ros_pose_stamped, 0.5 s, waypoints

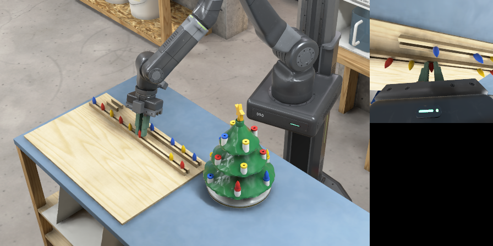R 523 -334 42, 34 -1 -94, 4 100 0, 11. Base. Camera 1756 582 1298, -67 -41 -63, -49 87 -4
pose: {position: {x: 0.5233, y: -0.3343, z: 0.0415}, orientation: {x: 0.022, y: 0.985, z: -0.002, w: 0.173}}
gripper: {position: 0.0115}
base: {forward: 0.0000, left: 0.0000, turn_left: 0.000}

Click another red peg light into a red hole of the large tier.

pose: {position: {x: 0.5151, y: -0.3055, z: 0.0952}, orientation: {x: 0.005, y: 0.985, z: 0.001, w: 0.173}}
gripper: {position: 0.0000}
base: {forward: 0.0001, left: 0.0000, turn_left: 0.000}
